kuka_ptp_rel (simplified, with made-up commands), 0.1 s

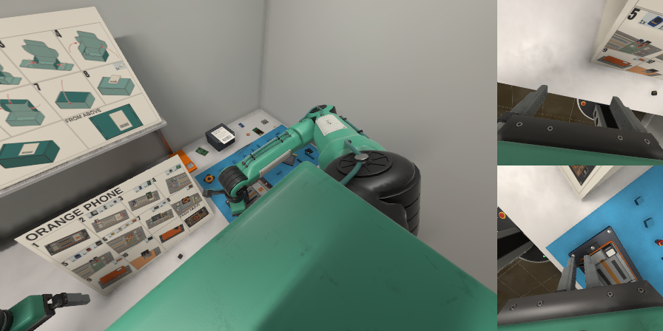R joints 55 52 -93 136 53 -85 24, 327 -185 60, 0 1 -100, 88 -47 -1, 15. L joints 21 71 -35 137 69 -94 56, 365 333 154, 0 0 -100, 2 -100 0, 110. Torso joints 708. Base. Head -42 53. Camera 109 -49 688, 44 -40 -80, -67 -75 0

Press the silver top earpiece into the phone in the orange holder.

R: PTP_REL {A1 0.44, A2 4.84, A3 -0.32, A4 0.11, A5 0.72, A6 2.83, A7 -7.93}
R: GRIP(0.0)
